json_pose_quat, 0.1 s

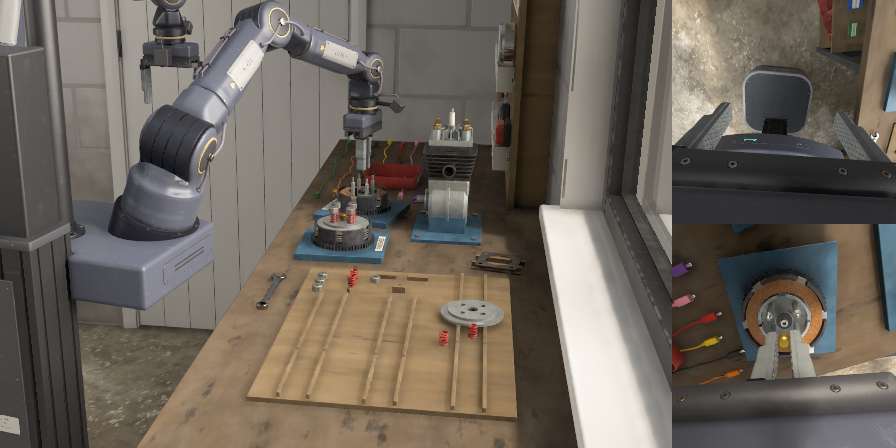R 614 -373 123, 0 0 -100, -99 10 0, 13. L 377 -20 291, 0 0 -100, 0 -100 0, 110. Base. Camera -1390 -1011 668, 90 31 -31, 33 -94 0
{"right": {"position": [0.614, -0.373, 0.123], "rotation": [0.000, 0.671, -0.742, 0.001], "gripper": 0.013}, "left": {"position": [0.377, -0.020, 0.291], "rotation": [0.001, -1.000, 0.000, 0.001], "gripper": 0.110}, "base": [0.000, 0.000, 0.000]}

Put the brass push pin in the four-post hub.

{"right": {"position": [0.613, -0.373, 0.119], "gripper": 0.008}, "left": {"rotation": [0.000, -1.000, 0.000, 0.000]}}
